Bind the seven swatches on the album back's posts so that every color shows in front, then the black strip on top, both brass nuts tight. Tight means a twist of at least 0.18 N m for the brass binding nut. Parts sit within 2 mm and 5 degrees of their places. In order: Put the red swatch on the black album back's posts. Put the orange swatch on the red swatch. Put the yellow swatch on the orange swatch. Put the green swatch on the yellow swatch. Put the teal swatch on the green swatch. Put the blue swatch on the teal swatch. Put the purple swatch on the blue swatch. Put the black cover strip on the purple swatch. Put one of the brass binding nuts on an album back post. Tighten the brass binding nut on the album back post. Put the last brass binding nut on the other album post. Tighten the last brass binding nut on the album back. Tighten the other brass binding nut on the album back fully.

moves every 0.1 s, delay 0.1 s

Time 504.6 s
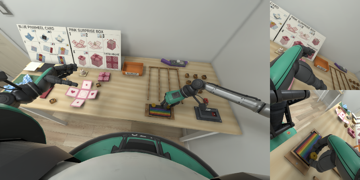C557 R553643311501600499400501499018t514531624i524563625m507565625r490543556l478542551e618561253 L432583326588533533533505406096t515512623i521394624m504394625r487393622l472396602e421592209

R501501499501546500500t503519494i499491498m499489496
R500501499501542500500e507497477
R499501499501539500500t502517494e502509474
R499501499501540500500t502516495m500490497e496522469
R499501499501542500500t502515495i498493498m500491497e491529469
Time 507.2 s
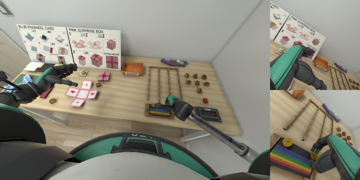C557 R552643311501600499510501600026t515527624i524567625m507569625r490543556l478542551e610581227 L432583326588533533533505406096t515512623i521394624m504394625r487393622l472396602e420592209

R501498500500452501500i499501500m500501500r500498507l501498505
R501498501500456502500l501499504
R501498501499459502500
R502498502500461501500r500500502l500500502
R501499502500462501500r500500502
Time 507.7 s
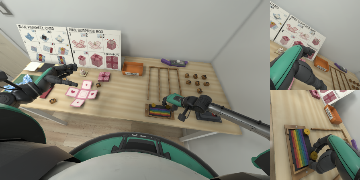C557 R553644310501600499431501572029t515525624i523569625m507570625r490541562l479540555e622563235 L432583326588533533533505406096t515512623i521394624m504394625r487393622l472396602e421592209

R500499501500459501500t500499500r500500502l500500502
R500499501499454501500r500500502l500500502
R499499501499449501500e485511532
R499499501499444501500
R499499501499440500500l501500501
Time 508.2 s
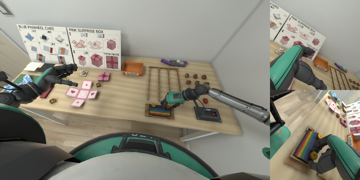C557 R553643310500600500400500504030t515524624i523569625m507570625r490541565l478540558e618564247 L432583326588533533533505406096t515512623i521394624m504394625r487393622l472396602e421592209

R499499501499439500500
R499499501499438499500
R499499501500438499500l500499501e468497543
R499499501500439499500
R500499502499439499500
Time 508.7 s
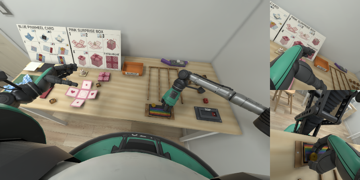C557 R553644310499600500448500414030t515524624i523569625m507570625r490541566l479539559e604568268 L432583325588533533533504406096t515512623i521394624m504394625r487393622l472396602e421592209

R499500501499439498500e475494527
R498499502500438498500e481486526
R499498502500445499500e487479523
R500498501500467499500
hold
